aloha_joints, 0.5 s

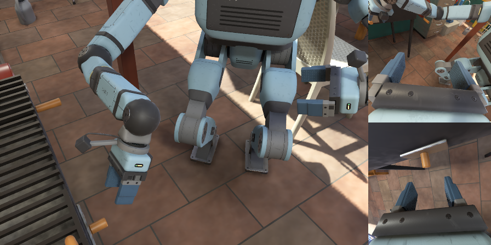R joints 61 24 -56 80 29 -89 90, 780 -217 798, 53 -20 -83, -68 -68 -27, 58. L joints 45 43 -36 111 121 -65 138, 526 149 946, -12 -96 -26, -99 9 14, 94. Torso joints 116. Camera 1122 12 1373, -70 -17 -69, -23 97 0
[0.783, 0.752, -0.636, 1.931, 2.106, -1.128, 2.408, 1.00, 1.065, 0.420, -0.977, 1.398, 0.499, -1.545, 1.575, 0.62, 0.116]

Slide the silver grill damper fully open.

[0.783, 0.752, -0.635, 1.931, 2.107, -1.128, 2.408, 1.00, 1.067, 0.413, -0.985, 1.369, 0.484, -1.529, 1.563, 0.62, 0.116]
